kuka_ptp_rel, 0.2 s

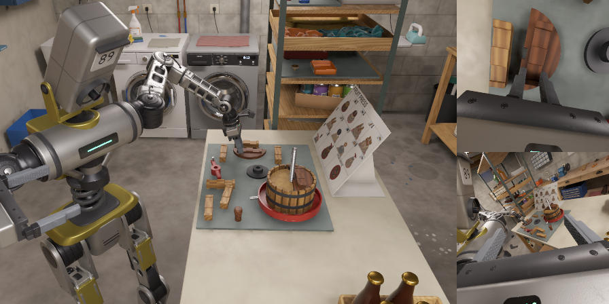R joints 32 45 21 118 -47 85 -8, 320 -214 413, 8 99 -7, 96 -9 -25, 110. L joints 74 135 -108 109 -90 42 7, 115 616 36, 25 17 -96, 57 -82 0, 25. Torso joints 480. Base. Camera 915 -430 836, -54 65 -53, 77 64 0

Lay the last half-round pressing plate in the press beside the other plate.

R: PTP_REL {A1 -0.09, A2 -0.02, A3 0.14, A4 -0.06, A5 0.06, A6 0.10, A7 -0.06}
L: PTP_REL {A1 -1.00, A2 1.00, A3 2.50, A4 1.02, A5 1.09, A6 1.55, A7 -0.19}
L: GRIP(0.3)
